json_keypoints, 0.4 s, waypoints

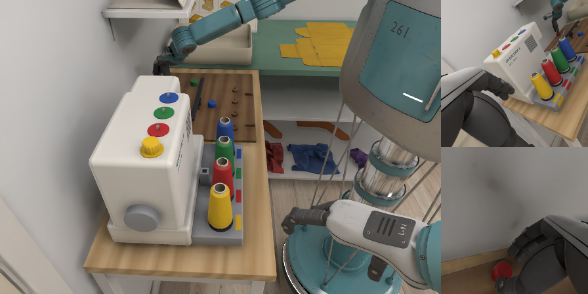R 499 -625 49, 16 3 -99, 20 -98 0, 35, tips 15 21 124, 21 72 125, 4 71 125. L 496 237 254, -4 -27 -96, -52 83 -21, 96, tips 15 12 123, 21 -106 124, 4 -106 125. Base. Camera 722 368 624, -31 -68 -66, -91 42 0
{"right": {"points": [479.2, -628.8, 167.7, 493.1, -598.2, 49.2, 504.3, -652.5, 49.5], "thumb": [15.1, 21.1, 124.1], "index": [21.0, 71.9, 125.0], "middle": [3.7, 71.2, 125.1]}, "left": {"points": [500.8, 268.5, 369.8, 466.1, 284.5, 242.2, 526.7, 188.6, 266.3], "thumb": [15.2, 12.0, 123.1], "index": [21.2, -105.7, 124.2], "middle": [4.1, -106.2, 125.3]}, "base": [0.0, 0.0, 0.000]}

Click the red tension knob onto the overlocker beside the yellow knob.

{"right": {"points": [479.2, -628.0, 149.8, 494.4, -602.9, 31.4, 503.3, -646.5, 31.6], "thumb": [15.2, 26.0, 124.1], "index": [21.0, 65.9, 125.0], "middle": [3.7, 63.7, 125.1]}, "left": {"points": [501.3, 268.7, 369.4, 466.5, 284.7, 241.7, 527.1, 188.8, 265.8]}, "base": [0.1, 0.1, 0.000]}
